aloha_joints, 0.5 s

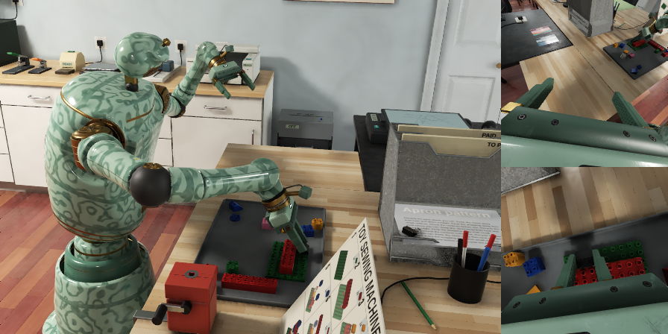R joints 112 49 -102 96 -134 73 37, 678 -279 43, 52 -2 -86, -5 -100 -1, 30. L joints 7 65 63 130 -106 108 -45, 415 378 263, 67 -48 -56, -64 -76 -11, 110. Torso joints 166. Base. Camera 677 -1387 720, -11 91 -39, 99 13 2
[0.127, 1.127, 1.094, 2.270, -1.858, 1.879, -0.788, 1.00, 1.958, 0.863, -1.784, 1.675, -2.336, 1.266, 0.648, 0.28, 0.166, 0.000, 0.000, 0.000]

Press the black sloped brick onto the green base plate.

[0.127, 1.126, 1.094, 2.270, -1.858, 1.878, -0.788, 1.00, 1.944, 0.864, -1.785, 1.677, -2.345, 1.256, 0.658, 0.00, 0.166, 0.000, 0.000, 0.000]
